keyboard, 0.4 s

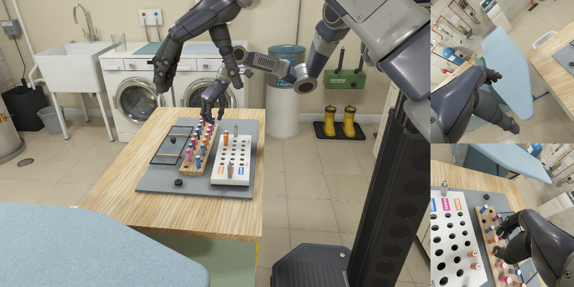R -23 467 979, 0 100 0, -80 0 -60, 22, tips 15 28 124, 24 65 125, 6 65 125, -10 40 62, -22 39 56. L -30 155 465, 0 100 0, 99 0 -15, 96, tips 15 12 123, 21 -106 124, 4 -106 125, -13 -107 122, -28 -104 102. Base. Camera 627, -2 50 86, 100 5 0

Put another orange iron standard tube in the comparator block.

R> a36 f59 s2 e5 x1 thumb 0 1 0 ring 0 0 3 little 0 0 3
